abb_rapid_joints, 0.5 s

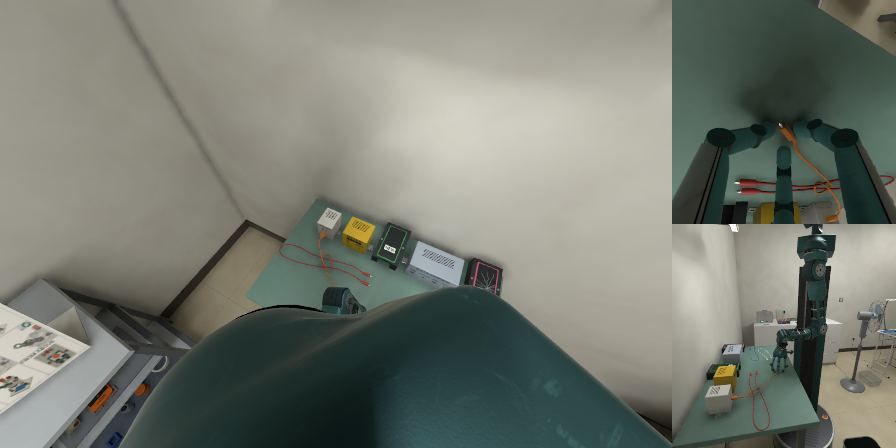R joints 49 -19 112 -28 -99 -64, 193 -174 19, 25 -7 -97, 94 27 22, 27, tips 0 -21 151, 19 11 152, -19 11 152. Torso joints 797. Base. Head -38 57. Camera 84 -43 859, 43 -33 -84, -61 -79 0
MoveAbsJ [48.7,-18.9,112.4,-27.7,-99.0,-64.3], vmax, fine, tool0;
g_MoveTo 26.7;
Set_thumb [0.0,-20.6,151.4];
Set_index [19.1,11.0,152.2];
Set_middle [-19.3,11.2,152.0];
Set_torso [796.9];
Set_base [0.0,0.0,0.0];
Set_head [-37.9,57.0];

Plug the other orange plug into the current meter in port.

MoveAbsJ [48.6,-18.8,111.9,-27.5,-98.8,-64.0], vmax, fine, tool0;
g_MoveTo 16.0;
Set_thumb [0.0,-14.7,152.5];
Set_index [13.1,7.8,152.3];
Set_middle [-14.8,8.3,152.0];
